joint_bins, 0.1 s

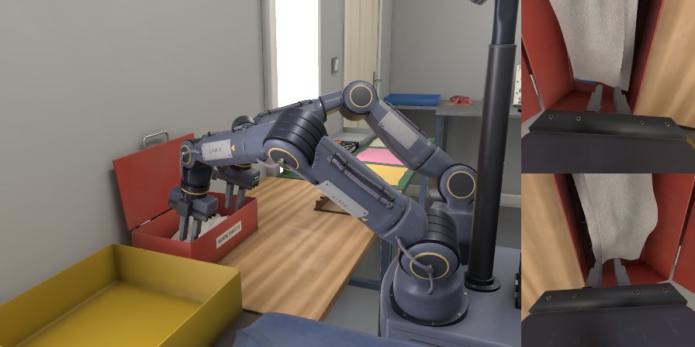R joints -23 55 7 58 -32 68 -53, 618 11 92, 23 0 -97, 97 0 23, 22. L joints 12 42 27 72 -44 65 -68, 616 230 83, 22 0 -98, -98 0 -22, 21. Torso joints 422. Camera -61 1112 560, 45 -85 -28, -89 -46 -4

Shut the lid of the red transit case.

127 125 128 130 127 128 129 51 128 125 129 129 129 129 128 56 128
